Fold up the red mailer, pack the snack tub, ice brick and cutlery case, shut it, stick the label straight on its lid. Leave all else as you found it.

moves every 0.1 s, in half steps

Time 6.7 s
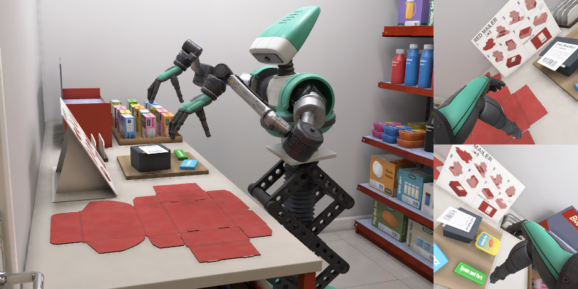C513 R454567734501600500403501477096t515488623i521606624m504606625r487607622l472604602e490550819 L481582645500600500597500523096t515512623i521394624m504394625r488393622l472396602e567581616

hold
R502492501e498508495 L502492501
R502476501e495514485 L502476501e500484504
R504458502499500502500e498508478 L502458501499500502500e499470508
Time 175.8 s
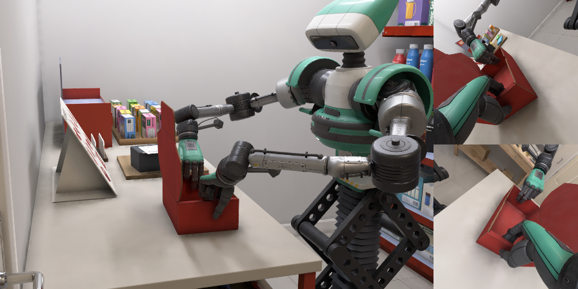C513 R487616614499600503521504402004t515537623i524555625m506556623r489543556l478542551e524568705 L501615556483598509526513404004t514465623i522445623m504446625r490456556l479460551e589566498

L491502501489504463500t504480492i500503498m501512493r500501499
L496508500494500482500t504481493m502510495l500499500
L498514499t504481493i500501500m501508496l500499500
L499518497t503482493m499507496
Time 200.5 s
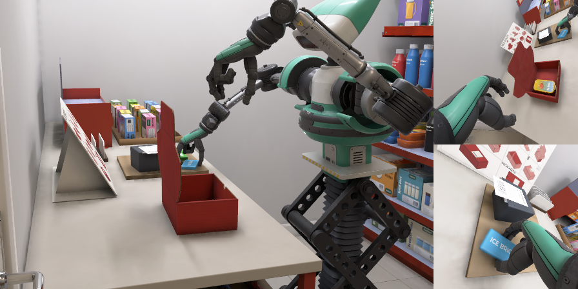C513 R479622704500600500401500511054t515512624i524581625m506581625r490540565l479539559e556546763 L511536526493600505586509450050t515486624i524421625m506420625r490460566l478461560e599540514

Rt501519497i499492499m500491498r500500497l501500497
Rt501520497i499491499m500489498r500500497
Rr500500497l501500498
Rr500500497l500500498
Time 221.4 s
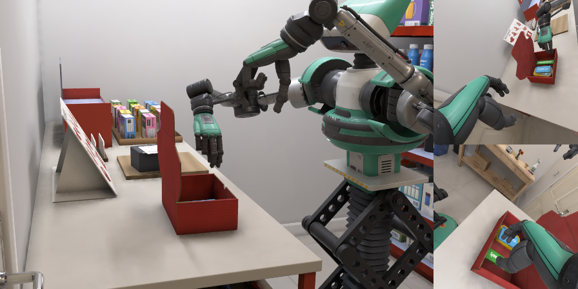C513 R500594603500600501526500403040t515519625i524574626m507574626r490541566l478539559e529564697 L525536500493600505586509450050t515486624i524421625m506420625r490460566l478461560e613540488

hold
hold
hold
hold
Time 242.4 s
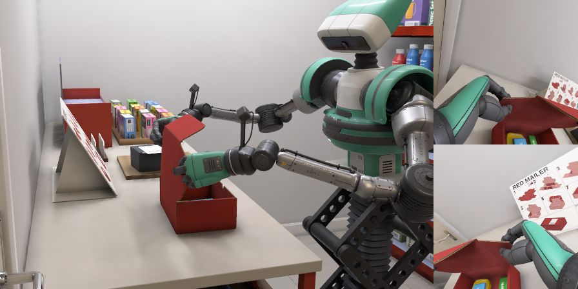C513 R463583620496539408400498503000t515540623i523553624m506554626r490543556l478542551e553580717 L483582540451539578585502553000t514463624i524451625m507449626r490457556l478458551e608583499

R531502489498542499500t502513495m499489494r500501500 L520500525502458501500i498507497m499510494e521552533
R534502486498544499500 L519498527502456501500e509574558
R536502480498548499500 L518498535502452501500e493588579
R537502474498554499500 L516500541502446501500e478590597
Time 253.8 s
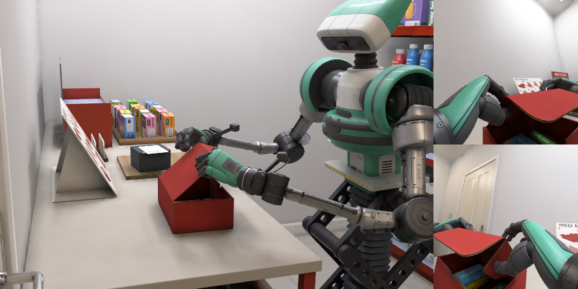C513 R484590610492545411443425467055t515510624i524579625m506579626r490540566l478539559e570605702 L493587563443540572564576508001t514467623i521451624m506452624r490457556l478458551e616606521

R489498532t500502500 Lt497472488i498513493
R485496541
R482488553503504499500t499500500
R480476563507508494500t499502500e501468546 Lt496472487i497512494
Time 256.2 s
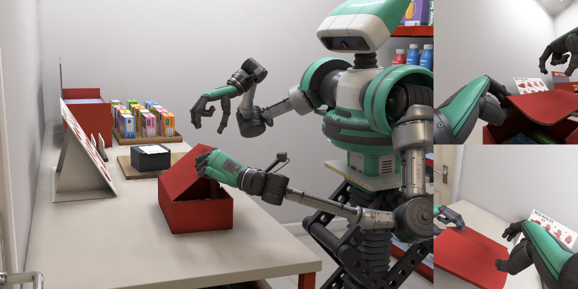C513 R497569602481595474407474475050t515514624i524579625m506579626r490540566l478539559e533579691 L493588563443540572564576509001t513468623i526452624m506452624r490457556l478458551e616606521

Rt500496501i499506501m500503500r500499503
Rt500487501i498513501m499511501r500498518l501497511
Rt500479500i498520500m498520501r498519546l500505534 Lt497472487i495511494
Rt500479498i498519498m498522499r496552551l496534547
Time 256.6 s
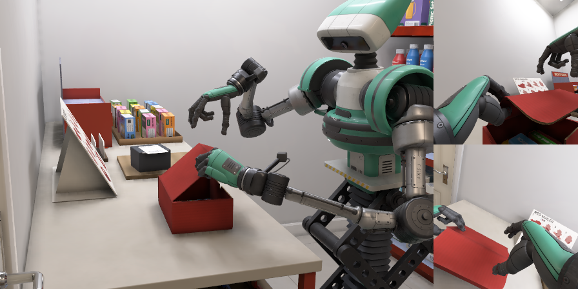C513 R497569602481595474407474475085t515496625i522598626m505595627r489547603l480539586e533579691 L493588563443540572564576508001t512467623i521451624m506452624r490457556l478458551e616606521

Rm499516499r497565532l490562530 Li497512494
Rr500539510l493552508 Lt498472488i499514493
Rr501518498l499529495
Ri500501500r500508498l501512495 Li498513494
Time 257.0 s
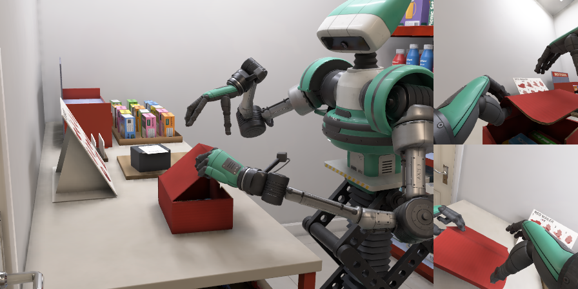C513 R497569602481595474407474475096t515488623i521605624m504607626r488602623l472600605e533579691 L493588563443540572564576508001t512467623i523451624m506452624r490457556l478458551e616606521

R503500488502502501500 Li497511495
R510506459507504503500l500503498 Li498513494
R517514427515506506500r500501500 Lt498474489m499513493
R522524405520508508500 Li497510495m499512493
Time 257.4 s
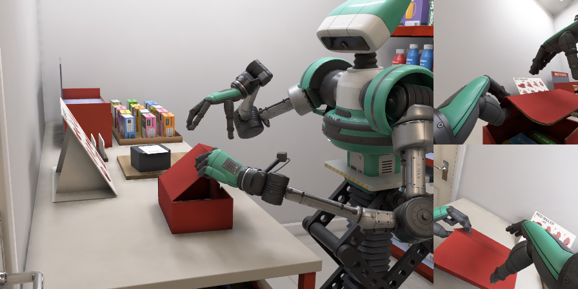C513 R499571593478596481407473476096t515488623i521604625m504607626r487607622l472604602e530578682 L493588563443540572564576508001t512468623i523452624m505452625r490457556l478458551e616606521

R522536403520508510500 Lt498472488i497511495m499513492
R519550421517506511500l500499501
R507558447510504513500 Li495509495
R484560470502502516500l500501500e506512496
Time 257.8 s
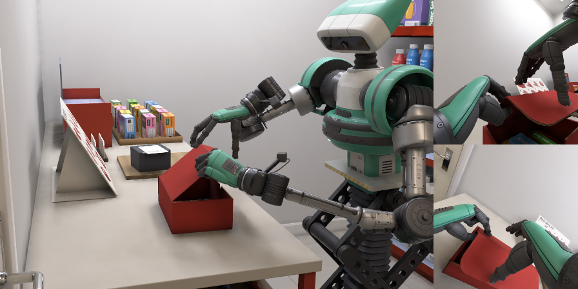C513 R501581578469595492408468477096t515488623i521604625m504607626r487607622l472604603e528578666 L493588563443540572564576509001t513468623i523451624m506452624r490457556l478458551e616606521

R463554485498500516500l500501500
R454540490496500516500 Lt498473488i498512494
R461528490495500513500t501503501 L502504501499502502500t496482493i499509496m499509495r500499499l500500499
R474524494 L506510502498502510500t496480492m499510494
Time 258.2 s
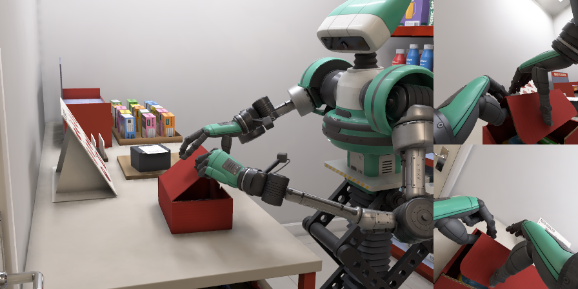C513 R494588576460591491412459478096t515483621i521604625m504607626r487607622l472604602e529580668 L493588563443540572564577508001t512467623i524451624m504452625r490457556l478458551e616607522

R486524498t501506502 L511514505496500516500t497477491i497509496m500512493
R496522500t501508503 L513518505495500517500t499474489i498513494m500514491
R500520500t501509503 L513518505494500519500t499472488m497513492
R504518502t500510503 L511518505496500520500i496510495
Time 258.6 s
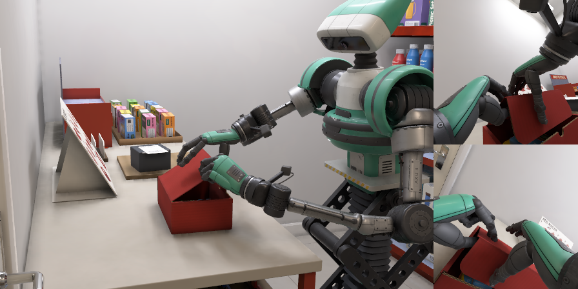C513 R492594576460591490412458478096t515484622i521604625m504607626r487607622l472604602e530582670 L496591564438534570552585506001t512468623i527452624m506452624r490456555l478458550e618612532

R504512502 L511518505496502520500i494508496l501500501
R506506502t500509503 L511518505494502519500
R510504502502500496500 L509520504495500517500i495511495m498514492
R517504505504500484500t500508503e498496495 L507516503497500514500i496514493
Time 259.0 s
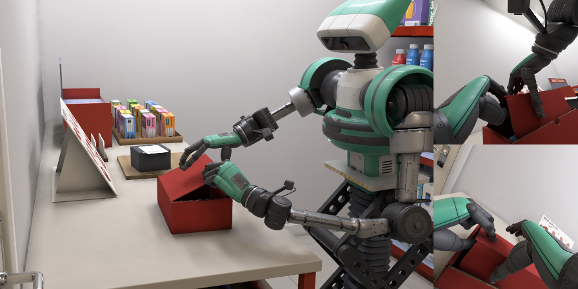C513 R494596576461592491411460477096t515488623i521604625m504607626r487607622l472604602e531583670 L497594564434527570541591503001t512466623i522450625m507451625r490456556l478458551e618615541

R514502519507500468500e496492498 L504512502496500509500
R498498547510500454500e495488517 L502506501498500506500t500473488i498516492
R490504561512500455500t500497499
R497516544507500473500t500494498
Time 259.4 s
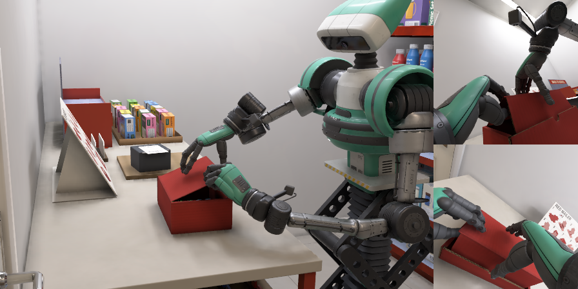C513 R495597586488599497404488476096t515492624i521604625m504607626r487607622l472604602e530581673 L498595564433526570538593502001t512467623i523451624m507451625r490456556l478458551e618616544

R508522516t500494498 Li497513494
R508514501
Li496511495
R500500500
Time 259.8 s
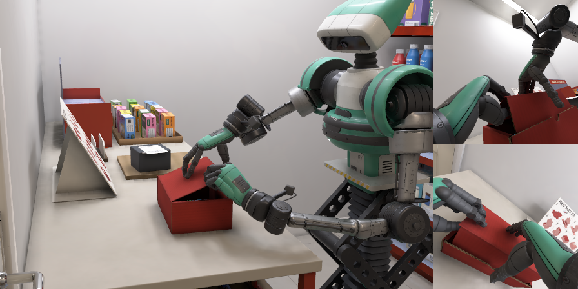C513 R496600586490599497403489476096t515488623i521604625m504607626r487607622l472604602e531583675 L498595564433526570538592502001t512467623i524451624m507452625r490456556l478458551e618616544

L500500500
Rm500499499 Lt500472488i497512494
hold
hold
Lt500471487i495509495
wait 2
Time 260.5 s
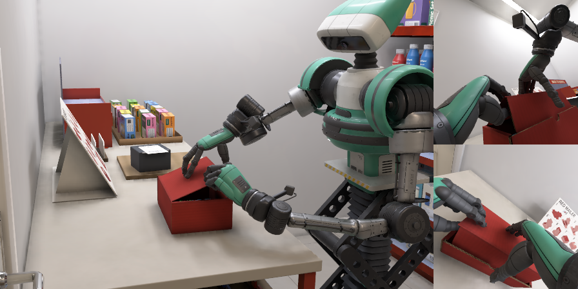C513 R496600587490599497403489476096t515488623i521604625m504606625r487607622l472604602e531583675 L498596564433526570538592502001t513467623i525451624m507452625r490456556l478458551e618616544

hold
Li496511495
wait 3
Lt501471487i494509495
hold
Li495511494
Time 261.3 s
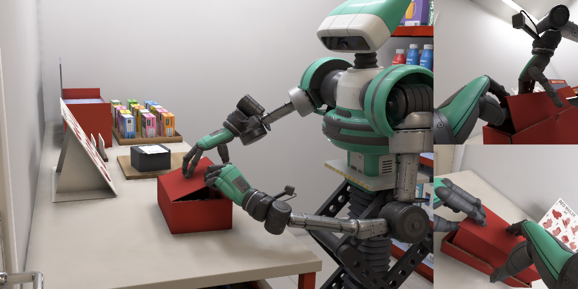C513 R496600587490599497403489476096t515488623i521604625m504606625r487607622l472604602e531583675 L498596564433526570538592502001t512467623i523451624m507452625r490456556l478458551e618616544

Lt501476490i497511495m498512492
Lt500482493i498508496m498510494
Li498508497
hold
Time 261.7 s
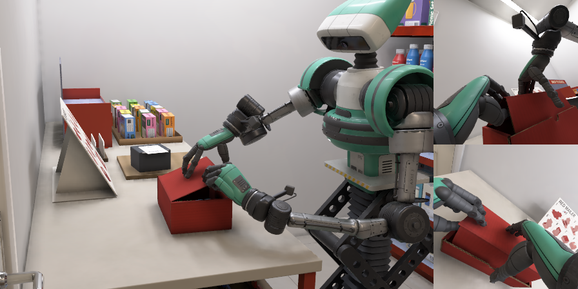C513 R496600587490599497403489476096t515488623i521605625m504606625r487607622l472604602e531583675 L498595565433526570538593502002t511468623i523451624m502452624r490456556l478458551e618616544

Lt502477492i498509496m502511494
Lt501481493i498508496m503510494
hold
Lt501478492i498509496
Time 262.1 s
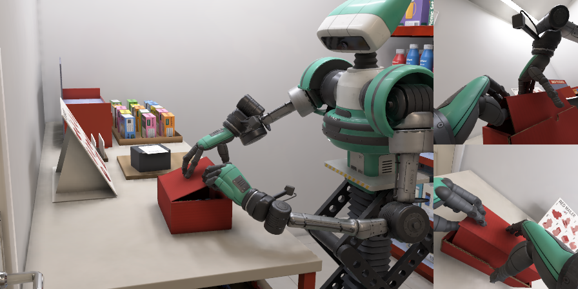C513 R496600587490599497403489476096t515488623i521605625m504606625r487607622l472604602e531583675 L498595565433526570538593502001t512468623i523451624m503452624r490456556l478458551e618616544

Lt502475490i498511495m502512492
Lt502473489m502513492
Lt501476491i496509496m501512493
Lt501472488
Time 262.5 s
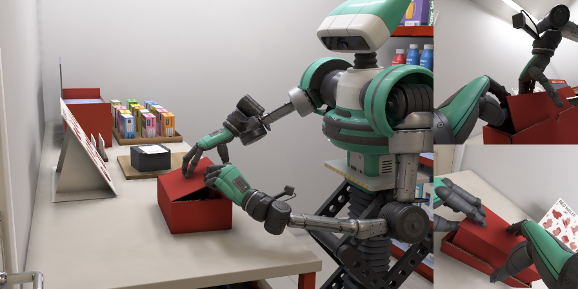C513 R496600586490599497403489476096t515488623i521605625m504606625r487607622l472604602e531583675 L498596564433526570538592502001t512468623i523451624m507452624r490456556l478458551e618616544

Lt501471487i495511494m498513492
Lt501474489i497512494m497512493
Lt500480493i499509496m498509495
Lt500486495i500507497m499507496
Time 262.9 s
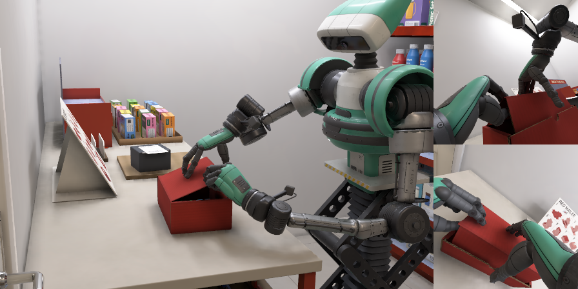C513 R496600587490599497403489476096t515488623i521605625m504606625r487607622l472604602e531583675 L498595564433526570538593502001t512468623i521451624m505451625r490456556l478458551e618616544

L500500500t500495499i502503499m500503499
Lt501500500i500499500m501500500
Lt500501500m501499500
Li500498500m500498500
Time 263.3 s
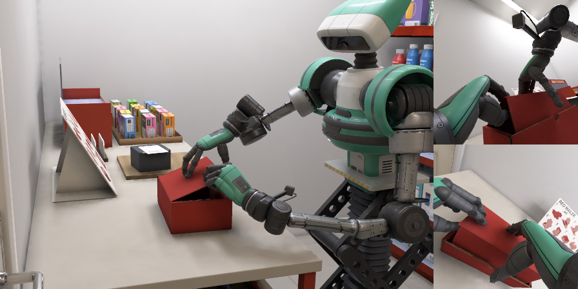C513 R496600586490599497403489476096t515488623i521605625m504606625r487607622l472604602e531583675 L498596564433526569538593502005t512470624i522450625m506450625r490456556l478458551e618616544

Lt500501500i500498500m500498500
Lt500504500i500492500m500493500r500501501l500501501
Lt502510500i501482500m500481499r500502505
Lt503514500i501482501m500480500r500501504l501502505
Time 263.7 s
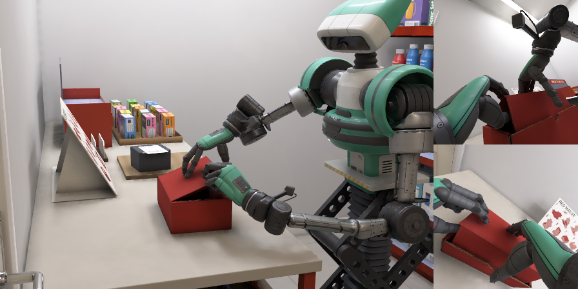C513 R496600586490599497403489476096t515488623i521605625m504606625r487607622l472604602e531583675 L498596564433526570538593502028t512479624i523436625m506436625r490458559l478459552e618616544

Lt504512500m500487500r500502506l501501504
Ri500502499 Lt504507500r500501505
Lr500501504l500500502
Lt502500500
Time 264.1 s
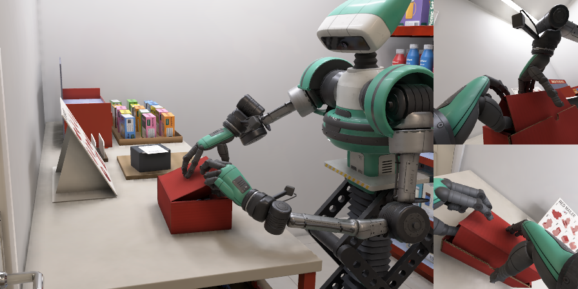C513 R496600586490599497403489476096t515488623i521604625m504606625r487607622l472604602e531583675 L498596564433526570538593502045t516489624i523429625m506428625r490459564l479460556e618616544

Ri500503499m500500501 L500502500496502498500t501498500r500500502l500500502
L503502497493504497500t501497501
Ri500503499 L503502493488506497500t501496501l500500502
Ri500501500 L505500487484506496500t501496501
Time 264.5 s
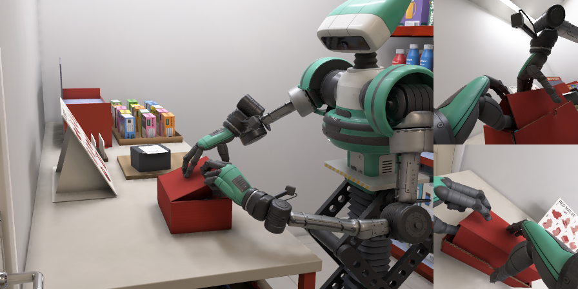C513 R496600587490599497404489476096t515488623i521607624m504607625r487607622l472604602e531583675 L498596563436531570539592495043t517486625i523428625m506428625r490459566l478460559e618615541

Ri500499500 L505500483484506496500t500495500
L505496478486506497500
L504496476490504498500t499497500
L505494472494502498500t499499500e501488470
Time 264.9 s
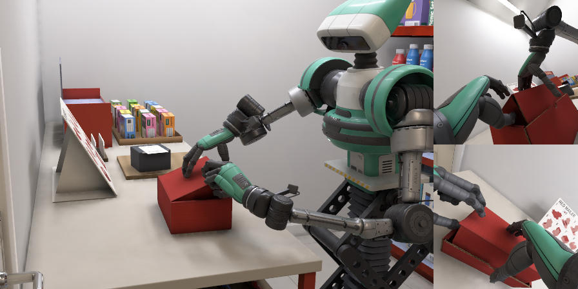C513 R496600586490599497404489476096t515488623i521606624m504607625r487607622l472604602e531583675 L499596559439539569541590486039t516482625i523428625m506428625r490459566l478460559e618613534

L507494468t499499500
L508494460t499498500
L510492444t499497500
L513490432t500497500
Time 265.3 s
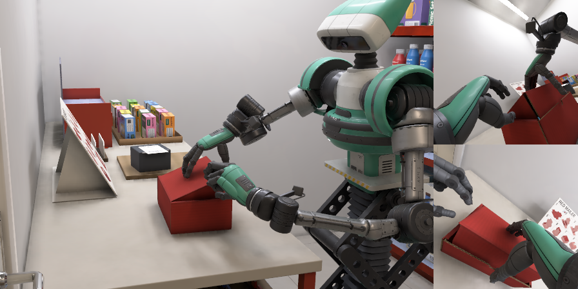C513 R496600587490599497404489476096t515488623i521606624m504607625r487607622l472604602e531583675 L501594549439540569541590485037t515480625i523428625m506428625r490459566l478460559e618611529

R500506500m499500499 L509492452
R502510501 L503496482
R504514502
R506518502m500499501
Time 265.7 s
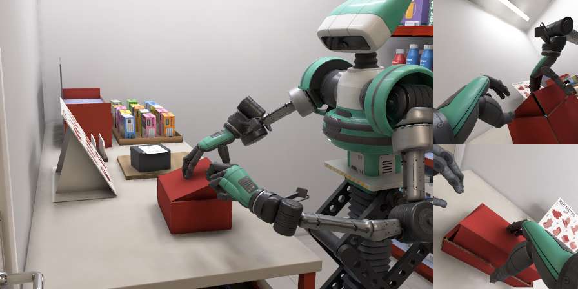C513 R497601587489599497404489476096t515488623i521607623m504608624r487607622l472604602e532583675 L502594545439539569541590485036t515479625i523428625m506428625r490459566l478460559e618610527

R506522502i500499501m500498501
R504522502
R502522501m500497501
R502520501
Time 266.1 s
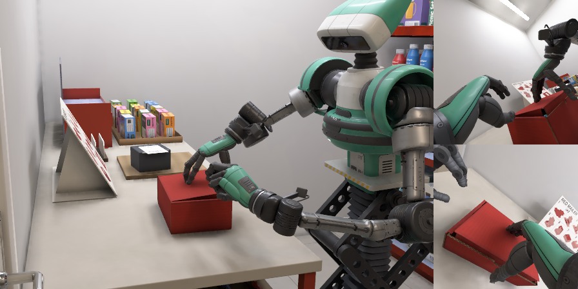C513 R498605587489599497404489476096t515488623i521606624m504607625r487607622l472604602e533585676 L502594545439539569541590485036t515479625i523428625m506428625r490459566l478460559e618610527

R502518501
R500514500m500497501
hold
Rm501497502
R499506502
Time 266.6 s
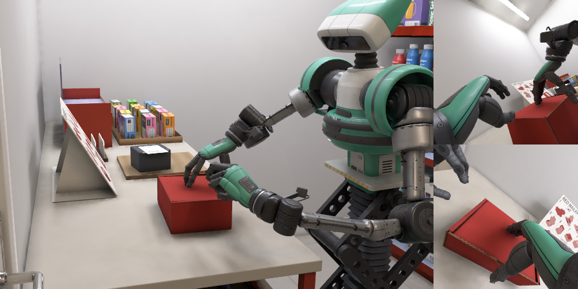C513 R498606587489599497404488476096t515488623i521606624m504607625r487607622l472604602e533585676 L502594545439539569541590485036t515479625i523428625m506428625r490459566l478460559e618610527

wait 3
R500506500m500496501
R500506500502498496500
hold
hold
Rm501496500
hold
hold
